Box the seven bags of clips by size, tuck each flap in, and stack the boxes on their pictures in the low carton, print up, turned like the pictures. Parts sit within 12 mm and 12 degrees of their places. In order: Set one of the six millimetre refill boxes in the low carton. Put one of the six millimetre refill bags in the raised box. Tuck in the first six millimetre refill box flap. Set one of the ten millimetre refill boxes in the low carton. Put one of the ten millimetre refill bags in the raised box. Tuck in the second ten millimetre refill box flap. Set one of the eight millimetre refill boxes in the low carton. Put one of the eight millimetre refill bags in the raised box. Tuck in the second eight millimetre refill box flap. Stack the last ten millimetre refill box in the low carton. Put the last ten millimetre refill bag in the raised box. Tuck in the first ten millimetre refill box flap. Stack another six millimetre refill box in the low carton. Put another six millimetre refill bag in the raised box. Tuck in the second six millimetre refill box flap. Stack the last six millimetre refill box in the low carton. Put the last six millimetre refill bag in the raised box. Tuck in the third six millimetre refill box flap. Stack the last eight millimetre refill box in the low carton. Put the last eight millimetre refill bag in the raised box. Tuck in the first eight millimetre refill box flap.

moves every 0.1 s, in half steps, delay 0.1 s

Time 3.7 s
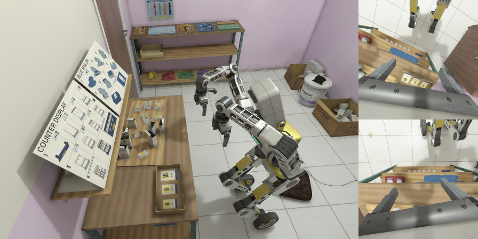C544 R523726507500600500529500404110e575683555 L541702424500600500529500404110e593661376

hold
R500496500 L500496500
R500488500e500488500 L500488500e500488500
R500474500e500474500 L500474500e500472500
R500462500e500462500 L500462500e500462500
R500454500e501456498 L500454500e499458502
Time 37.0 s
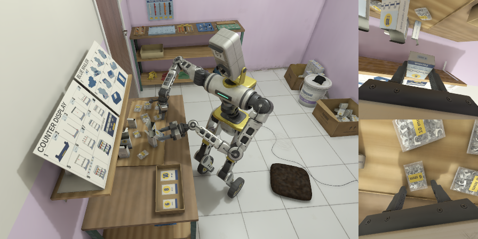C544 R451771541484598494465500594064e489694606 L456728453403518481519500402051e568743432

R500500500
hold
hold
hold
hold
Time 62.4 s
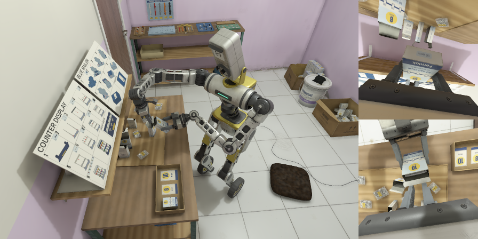C544 R447716473524597504518499402020e451677540 L458729476403517482518499402067e564745444

R524512505
R513510502
hold
hold
hold
R490490497
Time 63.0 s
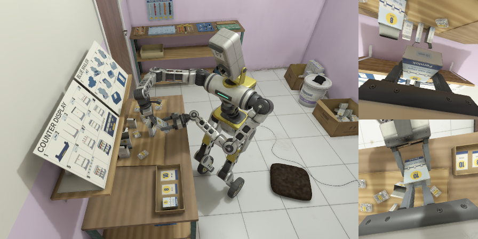C544 R450718474524597504518499402020e451678542 L458729476403518482518499402067e564746444

R480480498500502500540 L500500497
R469474505499504502540 L502504484
R465478519501508506540 L507510463
R467504547504520512522 L510516431
R471534575503530520500 L513524402501500496500
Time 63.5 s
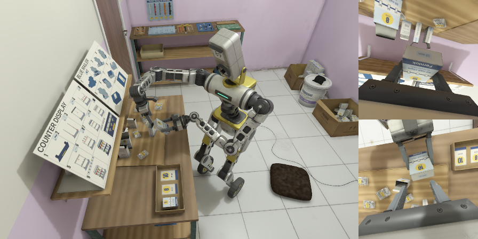C544 R444713476523597503515500401061e451676542 L458730472403518482518499402067e566746442

R477558591503538524500 L517532382502502477500e534472407
R484572589502542526500 L522538376505504455500e519444391
R489580568499536522500 L526542374507506441500e508426395
R493578544500524514500 L528546378509508435500e501418412
R498562520500512507500 L528552380510508431500
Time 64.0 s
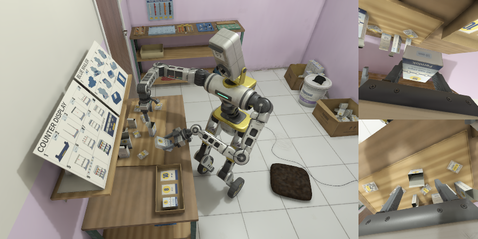C544 R439731498502600500480501402083e455683568 L464740437414550486514497401067e574732413

R501544506 L529554386511508432500
R500522500 L526556408510506448500
L519556432507504466500
R500500500 L510552465503502482500
L503540490
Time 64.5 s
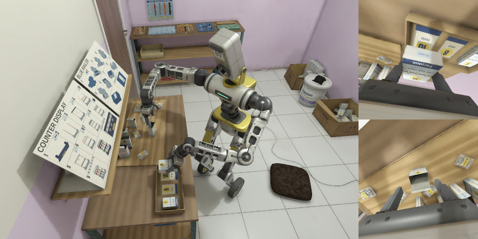C544 R439739499500600500477500403083e456685569 L470755412446584496508500400067e571721407

L502524501
L502508501500500500500
hold
hold
hold
R500522497 L499518502
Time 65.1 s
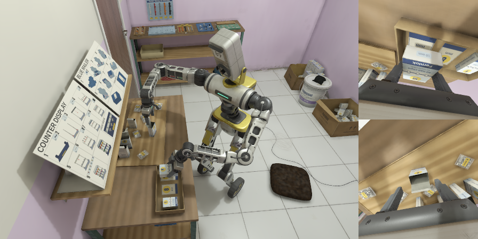C544 R439739499500600500477500403083e456685569 L471759412447585496508500400067e571722408

R499546494 L499536502501502498500
R501562496 L499550502
R501562498 L500548500
R500546500 L502536501
R500526500 L500518500
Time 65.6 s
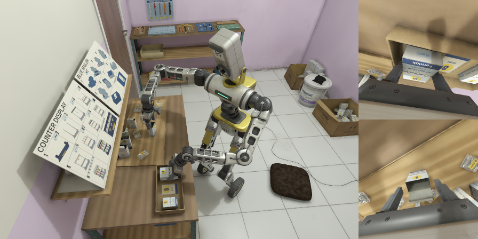C544 R439752499500600501477501403083e455688568 L471769412448585497507500400067e572726410

R501510498498500499500 L500508500
hold
hold
R500498500500500500476 L500500500500500500504
hold
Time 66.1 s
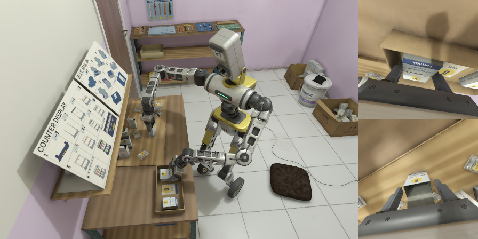C544 R439754498500600500477500403083e455689568 L471771412447585497507500400069e572727411

R500500500
hold
hold
hold
R500484500 L500484500
R501464498500502497500 L500466500
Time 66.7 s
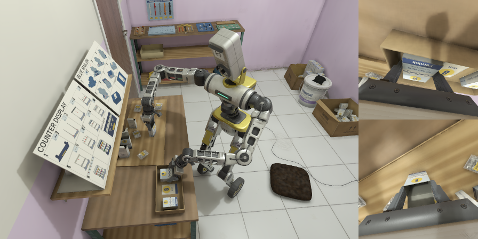C544 R439754498500600500477500403061e455689568 L471771412447585497507500400071e572727411

R510432493494504484500 L502446504
R520410482489504468500e498476496 L508432513500500500511e497490493
R538408461483506451500 L523424536e507478480
R558422438482508438500 L539426562500502503500
R575444418481510433500 L547428580504512522500
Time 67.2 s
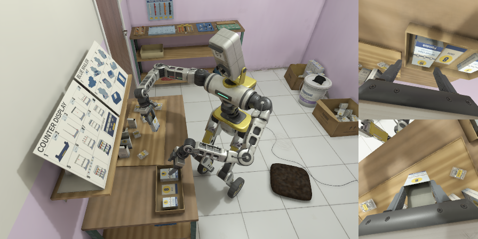C544 R447732490534593488471498404061e454685564 L475752420446584497506500400082e573722406

R582462408483508437500 L546432591509522543500
R574474413488506458500 L544432600512528555500
R559480427495502482500 L538432605512532562500
R541482448e494490464 L525436611510532566500
R526484467 L509442609508528565500
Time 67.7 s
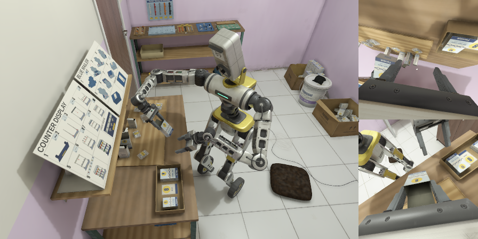C544 R464724470561577479467501406061e451686550 L485734446415548520480505402082e594733407

R510492485 L481458597507522556500
L453476577506516543500
R498500499498500499500 L433496553503508524500
L430508536500504510500
L441510522
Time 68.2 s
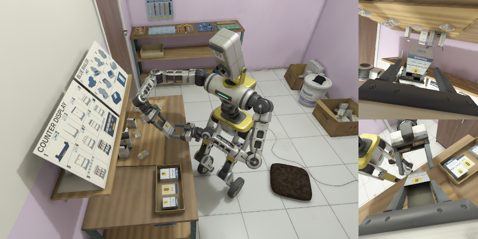C544 R465723468561577479467500406061e451686549 L475728464407518533467500406082e590742417

L459510513
L479504505
hold
hold
hold
L500502500501500498477
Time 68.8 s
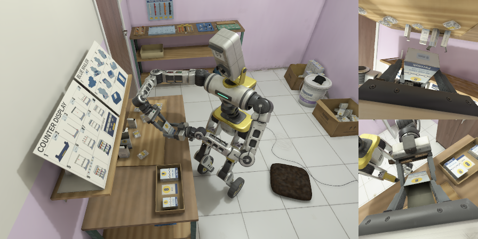C544 R465723468561576479467500406061e451686549 L468729467407517533466500406082e581742420

hold
L500500500
hold
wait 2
R500500500500500500517
hold
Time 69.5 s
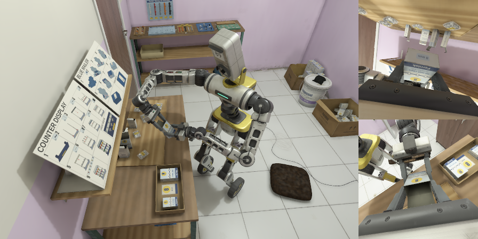C544 R465723468561576479467500406061e451686549 L468730467407517533466500406061e581742420

hold
hold
R496494502
R485480507
R466458513
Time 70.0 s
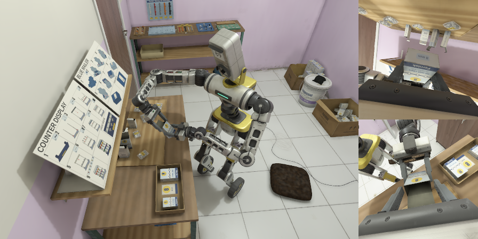C544 R464721468561576479467500406078e451685549 L468730467407517533466500406061e581742420

R447436519502502501500
R439428538518508503500 L500492500
R441436563540518506500 L500476500
R449462589561530511495 L498448499
R460492609575538519500e508460523 L495416497
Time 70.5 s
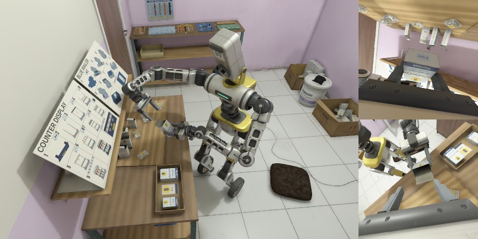C544 R449706482555583492455522414078e451677549 L467724467407517533467500406061e579740419

R468518617578542525500e512454538 L491394496499488504500
R476538618575544533500e515456545 L490384490500470510500
R482552612573546539500e516466543 L489396485502462511500e443502550
R485560607569546544500e512484538 L486424482502466511500
R487566601565544551500e509502536 L484470481500470510500
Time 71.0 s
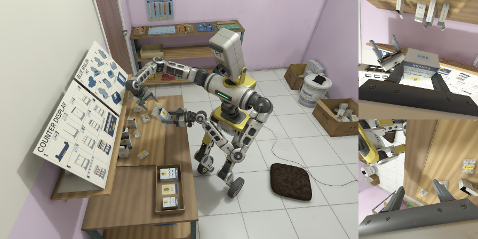C544 R444714510535589529419545461073e454668557 L465699464402511514486499401061e568738425

R488570597560544557500e507512535 L484524484500470510500
R491574592552540559500 L489568485502468511500
R493580590540532555500 L492598484501466513500
R495588590526522540500 L493608490500472510500
R499594585513510519500 L495598497499486504500e546538552
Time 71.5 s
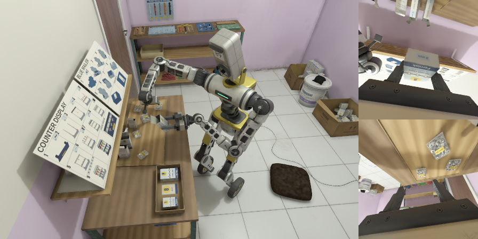C544 R441737538508578563401502510073e457675570 L461715460401501483517501401061e573752447

R502592577 L497576498e534520521
R503582566e520548548 L498556496e524512512
R505564552e518540540 L498534499e516506509
R504546540e515524528 L500514500e505502503
R501526520e507510515
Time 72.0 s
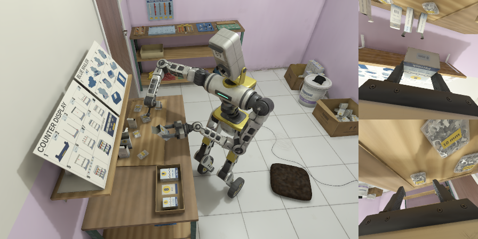C544 R442757554507576564401500511073e461685580 L461729460402501481519500402061e579755451

R500510507e503504507
Re500500503
hold
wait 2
R503516517
R504534532499502502500
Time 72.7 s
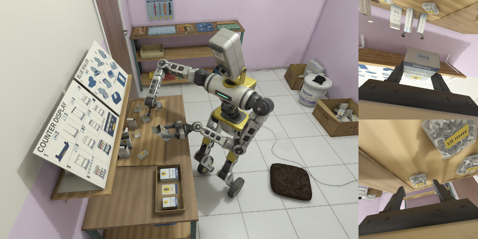C544 R442758555507576564401500511073e462686581 L461729460402501481519500402061e579755450

R504546542
R504548542
R505536531
R503520517
hold
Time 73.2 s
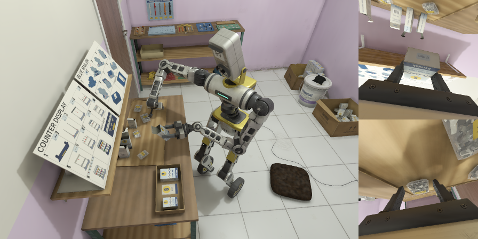C544 R443769565507577564401500512073e464688585 L461728460402501481519500402061e579755450

R499502502
R500500500500500500474
R500500500
hold
hold
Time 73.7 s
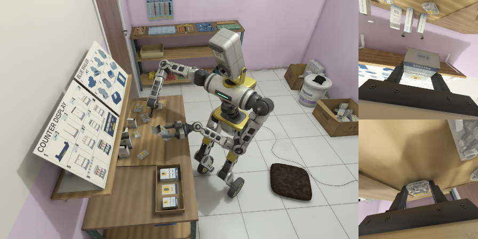C544 R443770565507577564401500512053e464688585 L461728460402501481519500402061e579755450

hold
hold
R498488489 L500498500499500504500
R497470473 L500496500499500509500
R496446453 L501496498497500510500
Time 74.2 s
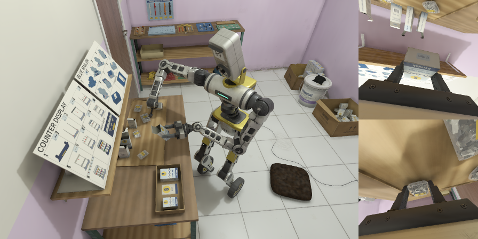C544 R443768564507577564401500512050e464688585 L461728460402498482518500402061e579755451

R495426435498502503500 L501496498497500510500
R497418414490514517500
R502420401480528535500
R505422393470538545500 L500500500
R504424390464546551500
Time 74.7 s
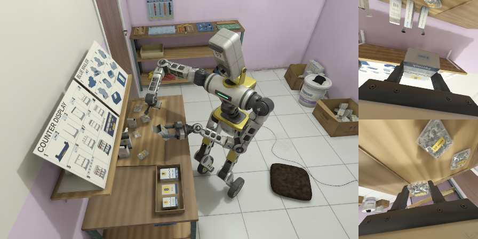C544 R442746539499586551407481530050e461683579 L461727459402493482518500402061e581756454

R503426389460552550500
R504426387455554546500
R505424386452556540500
R508424385450558536500
R506426384448558532500
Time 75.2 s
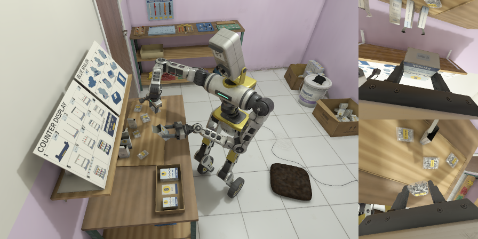C544 R443727512481596522442471576050e458678573 L461727460402493482518500402061e581756454

R506426384447554526500
R508426385454544516500
R509428386466532510500
R509432386482518505500
R510440389
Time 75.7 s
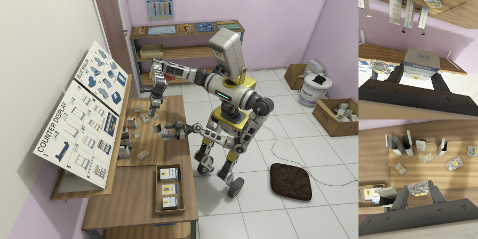C544 R446708481467594494481499598050e454669557 L461727460402493482519500402061e581756454

R509456401
R506474419
R503496443
R499510463
R498512482
